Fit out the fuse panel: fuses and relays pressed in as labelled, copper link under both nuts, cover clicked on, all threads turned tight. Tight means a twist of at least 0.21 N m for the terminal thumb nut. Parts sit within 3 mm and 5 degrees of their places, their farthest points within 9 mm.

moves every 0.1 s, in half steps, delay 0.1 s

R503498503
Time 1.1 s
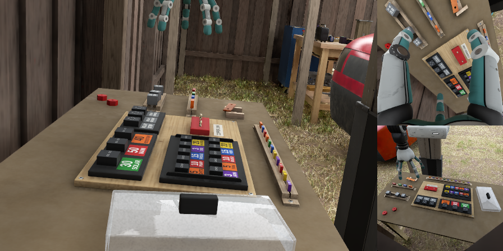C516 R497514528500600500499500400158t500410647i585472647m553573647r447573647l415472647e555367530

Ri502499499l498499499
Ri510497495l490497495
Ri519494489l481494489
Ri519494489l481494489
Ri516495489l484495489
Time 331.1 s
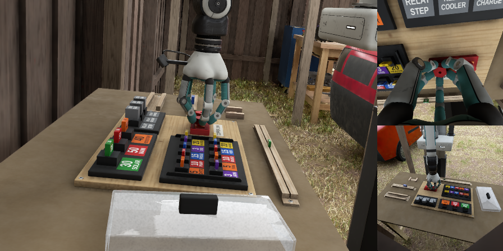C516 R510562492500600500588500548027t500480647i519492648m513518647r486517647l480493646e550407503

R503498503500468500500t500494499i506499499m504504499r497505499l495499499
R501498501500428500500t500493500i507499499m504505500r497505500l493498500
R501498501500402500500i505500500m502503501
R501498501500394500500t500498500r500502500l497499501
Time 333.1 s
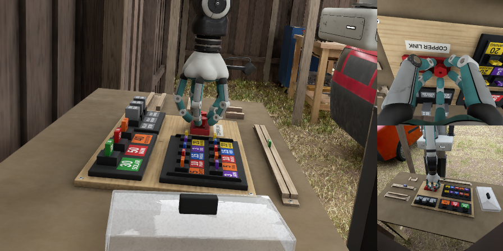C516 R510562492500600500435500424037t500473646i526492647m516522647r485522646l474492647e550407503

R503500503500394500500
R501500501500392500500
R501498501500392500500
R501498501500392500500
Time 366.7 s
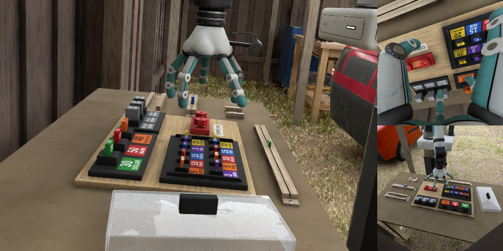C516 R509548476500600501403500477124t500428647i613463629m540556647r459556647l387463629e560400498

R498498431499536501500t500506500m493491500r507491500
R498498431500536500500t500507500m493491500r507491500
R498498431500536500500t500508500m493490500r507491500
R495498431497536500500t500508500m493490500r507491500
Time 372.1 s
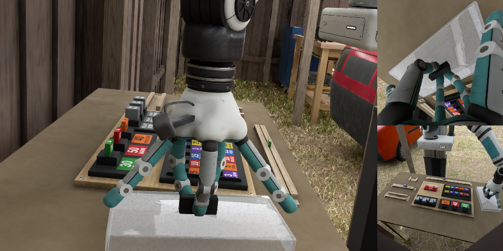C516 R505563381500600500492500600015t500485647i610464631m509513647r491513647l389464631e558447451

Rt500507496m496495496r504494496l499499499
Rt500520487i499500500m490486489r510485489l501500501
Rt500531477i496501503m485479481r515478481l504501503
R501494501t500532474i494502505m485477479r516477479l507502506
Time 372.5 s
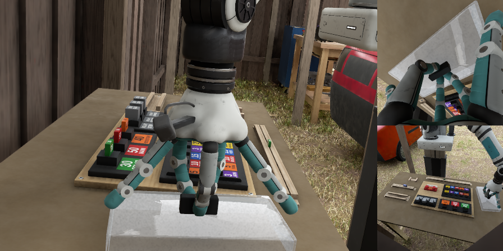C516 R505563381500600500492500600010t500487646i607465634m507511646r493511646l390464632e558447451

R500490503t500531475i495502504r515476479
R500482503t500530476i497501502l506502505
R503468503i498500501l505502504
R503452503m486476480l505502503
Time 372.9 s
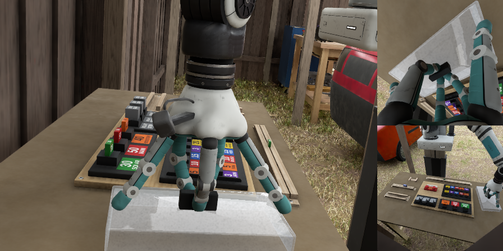C516 R505560381500600500492500600009t500487645i598468641m506511645r494511646l397466638e559445452

R503432506500496500500
R503422514500492500500
R505434530500480500500i503499498l505502503
R506458545500470500500m487476480r514475479l507502504
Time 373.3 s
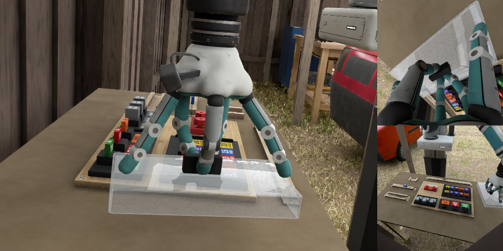C516 R505546384500600499484501599009t500487645i596468642m506511645r494511646l401468640e561434455

R506480557500464500500
R506490559500462500500
R506496562500462500500l504501502
R506496562500462500500
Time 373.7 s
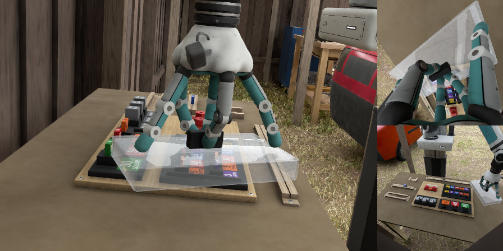C516 R506544396500600499458501591009t500487646i597468642m506511645r494511646l408470644e561424461

R506496562500462500500
R506496562500462500500
R506498562501462501500
R506498562501462501500r513475479l501501500
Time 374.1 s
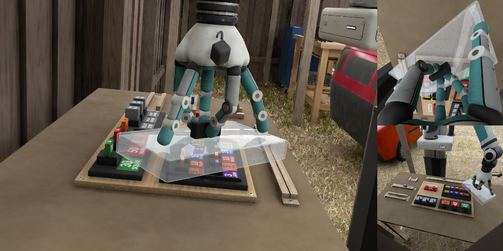C516 R507544409500600499434501575009t500487646i597468642m506511645r494511646l410470645e562417467

R508496561500462500500
R508496561500464500500
R506496562501464499500m488475480
R506496562501462499500
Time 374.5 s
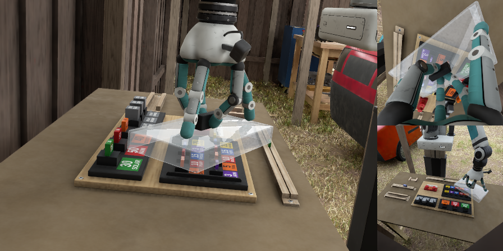C516 R508544422500600499416501554009t500487646i597468642m506510645r494510646l411471645e562411473

R506496562500462500500
R506498562501462501500
R506498559501462501500r512474479
R506500557500462500500
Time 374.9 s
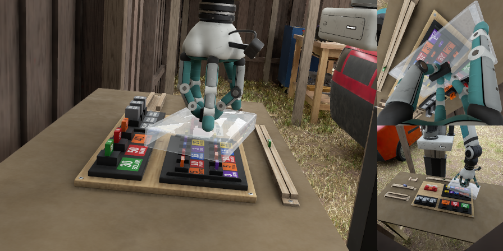C516 R509544434500600500404500528009t500487646i597468642m506510645r494510646l411471645e563407479

R505504549500464500500
R505512538500466500500
R503520525500478500500
R503524514
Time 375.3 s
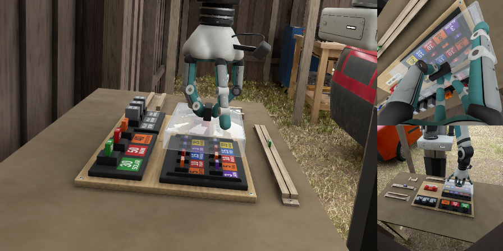C516 R509548442500600499400500506009t500487646i597468642m506510645r494510646l411471645e561406482

R504518507m489475480
R503508503
hold
hold
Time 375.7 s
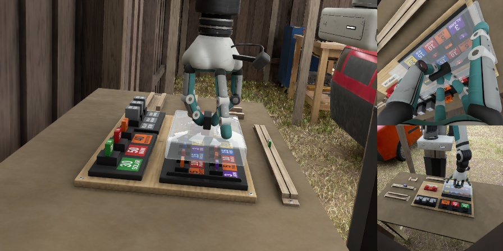C516 R509550443500600499400500506009t500487646i597468642m506510645r493510646l411471645e560407481

hold
Rr511474480
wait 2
R501500501500498500500m490475481
R503502500
R503506500
R501508501
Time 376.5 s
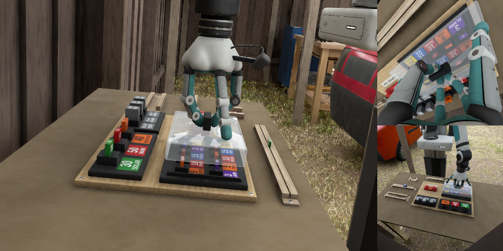C516 R510551443500600500400500505009t500487646i597468642m507510645r493510646l411471645e560408481

R503512503
R503512503
R501510501
R501506501
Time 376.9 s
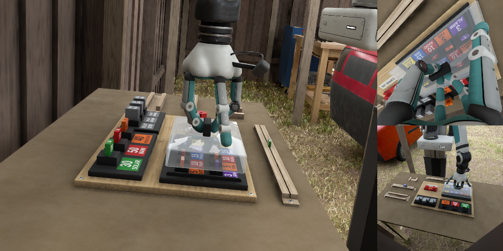C516 R510554443500600500400500505009t500487646i597468642m507510645r493510646l411471645e558410480

R501504501
R503504503m491474481r510473480
R501504501
R503504503
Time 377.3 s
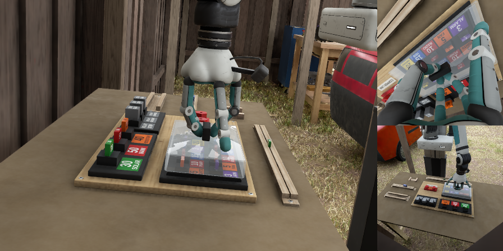C516 R510556443500600500400500505009t500487646i597468642m507510645r493510646l411471645e558411479

R501504501
R503506503
hold
hold
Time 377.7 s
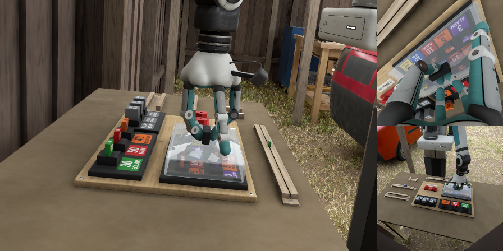C516 R510557443500600499400500505009t500487646i597468642m507510645r493510646l411471645e557412479

R503506503
R504510504
R504514504
R506520506
R506522506m484478480r516477480
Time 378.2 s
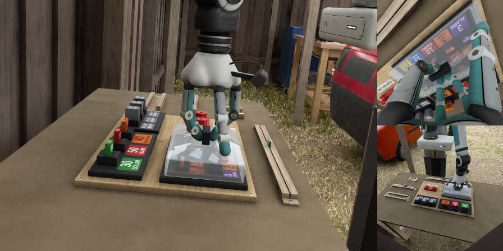C516 R510558443500600499400500505009t500487646i597468642m507510645r494510645l411471645e557412479

R507524507
R507526507
hold
hold
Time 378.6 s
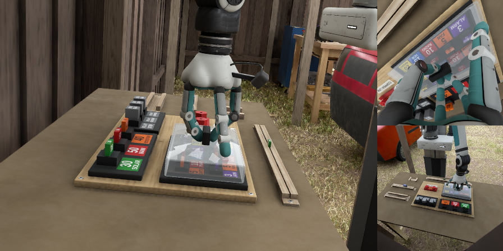C516 R510558443499600499400499505008t500488645i597468642m506511645r494511645l411471645e557412478

R504514504t500516490i501500499m492487491r508487491
R503504503t500499500i501500500m500499500r500499500
R500502503m500500499r499500500
R503502503m500501500
R503500503t500501499r500501499
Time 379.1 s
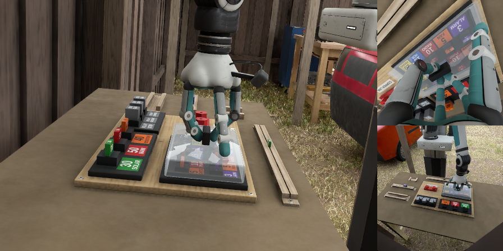C516 R509558443500600499400500505012t500485646i597468642m507512645r493512646l411471645e557412479

R503498503t500500499m501501500r499501499l498499499
R503494503t500496500i501499499m503504500r497504500l497499499
R503488503t500490500i508497494m506507500r494507500l488496494
R503476503t500485501i510497492m509510501r491510501l487496492
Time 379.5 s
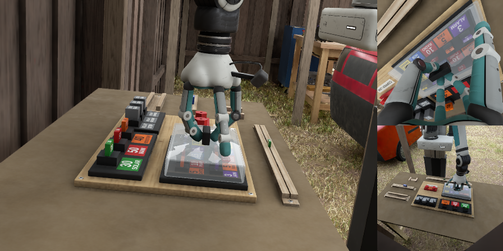C516 R510557443500600499400500505020t500481645i599467640m509515645r491515645l407470643e557411479

R503462503t500486501i510497492m509511501r491511501l487496492
R503446503i509498493m507509501r493509501l489496491
R501432501i507498495l490496492
R501430501l493497494
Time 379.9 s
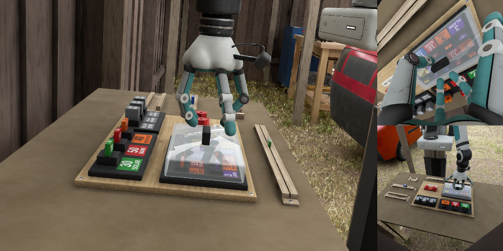C516 R510547443500600499400500505048t500467646i611464631m518526646r482526646l392465633e562405482

R501434501m501501500r499501500
R503446503i501500499
R503462503m501500500
R501480501
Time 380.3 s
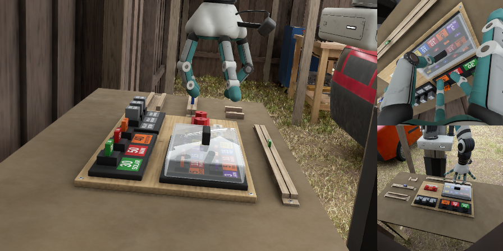C516 R510535443500600499400500505050t500467646i611464631m519527646r481527646l388463630e567400486

Ri502499498
hold
hold
R503498503
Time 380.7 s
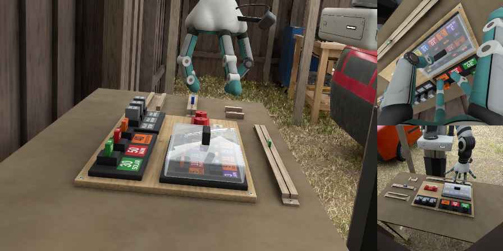C516 R510535443500600500400500505050t500467646i613463629m519526646r481527646l388463630e567399486

hold
hold
hold
hold
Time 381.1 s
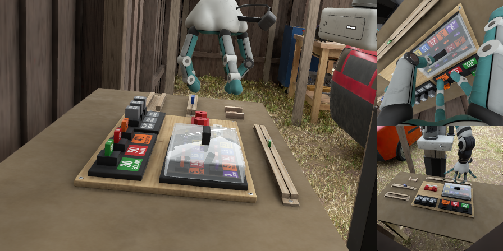C516 R510535443500600500400500505050t500467646i613463629m519527646r481527646l388463630e567399486

hold
hold
hold
hold
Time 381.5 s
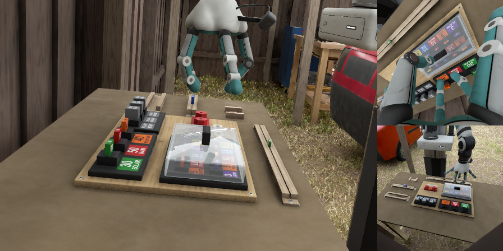C516 R510535443500600500400500505050t500467646i613463629m519527646r481527646l388463630e567399486

done
